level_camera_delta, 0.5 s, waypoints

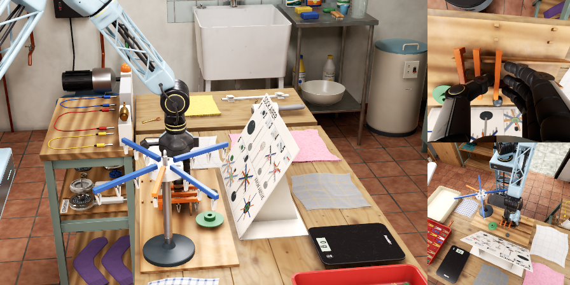R -111 847 1533, -1 100 6, -12 -6 99, 19, tips 0 -22 176, 30 19 177, 0 20 178, -30 18 177. Camera 1714, 0 42 91, 100 0 0

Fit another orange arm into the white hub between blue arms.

R500502500499499501490t500505500i500495501m500494500r500496501
